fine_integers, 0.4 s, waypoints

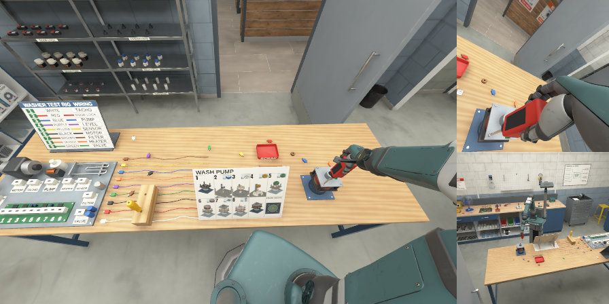R 533 34 330, 4 -5 -100, 99 12 3, 37, tips 6 20 126, 26 67 124, 7 76 124. Base. Head 35 56. Camera -1 214 915, 46 32 -83, 57 -82 0
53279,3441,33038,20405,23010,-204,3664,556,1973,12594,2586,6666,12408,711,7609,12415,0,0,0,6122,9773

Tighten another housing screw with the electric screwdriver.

53282,3360,31649,20391,23011,-197,2192,968,5705,11614,2205,4954,11758,574,5644,11701,-3,1,6,6106,9760
